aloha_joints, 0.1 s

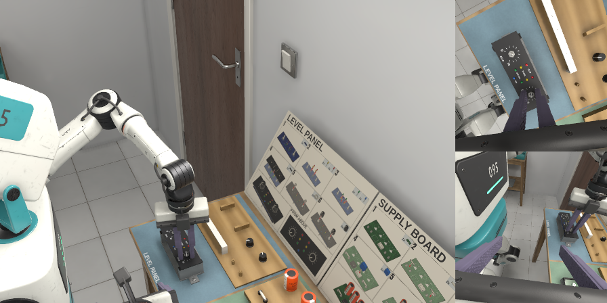R joints 32 48 6 139 -60 96 -17, 264 -127 179, -4 79 -61, 100 5 0, 128. L joints 114 23 -108 99 -69 79 150, 434 69 63, 1 0 -100, 98 -20 1, 18. Torso joints 253. Camera 242 -866 1056, 26 77 -58, 94 -33 -2
[1.990, 0.397, -1.880, 1.736, -1.212, 1.377, 2.615, 0.14, 0.552, 0.843, 0.100, 2.418, -1.047, 1.673, -0.302, 1.00, 0.253]

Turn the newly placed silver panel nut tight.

[1.990, 0.397, -1.880, 1.736, -1.212, 1.378, 2.613, 0.01, 0.552, 0.843, 0.100, 2.418, -1.047, 1.673, -0.302, 1.00, 0.253]
